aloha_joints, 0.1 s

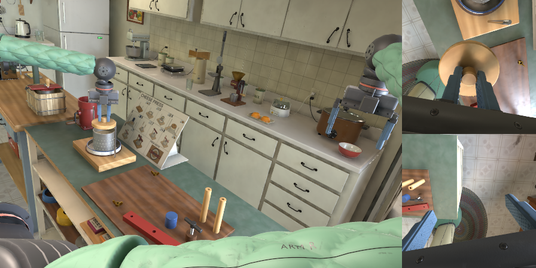R joints 140 63 -123 87 110 -103 21, 740 -572 515, 0 0 -100, 0 -100 0, 110. L joints 117 55 -115 108 104 -83 92, 744 317 280, -1 0 -100, 69 -72 0, 23. Torso joints 705. Base. Camera -30 -499 749, 83 39 -41, 48 -87 15
[2.044, 0.963, -2.003, 1.880, 1.812, -1.456, 1.611, 0.21, 2.437, 1.094, -2.140, 1.524, 1.921, -1.804, 0.361, 1.00, 0.705, 0.000, 0.000, 0.000]

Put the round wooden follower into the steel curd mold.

[2.037, 0.960, -2.011, 1.781, 1.812, -1.467, 1.515, 0.00, 2.437, 1.094, -2.140, 1.523, 1.921, -1.805, 0.360, 1.00, 0.704, 0.000, 0.000, 0.000]
